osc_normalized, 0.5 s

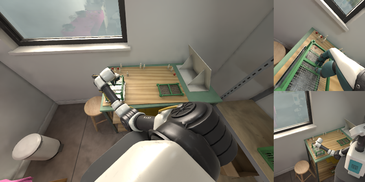R 586 -249 124, -1 -2 -100, 78 -63 1, 6, tips 16 35 124, 24 55 126, 7 56 125, -11 42 57, -22 41 52. Base. Head -40 52. Camera 54 -51 705, 47 -40 -79, -64 -77 1

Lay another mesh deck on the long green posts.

[-0.012, 0.002, 0.008, 0.000, 0.000, 0.000, 1.00, 0.000, 0.000, 0.000, 0.000, 0.000, 0.000, 0.000, 0.000, 0.000, 0.000, 0.000, 0.000, 0.000, 0.000, 0.000, 0.000, 0.000, 0.000, 0.000, 0.000]
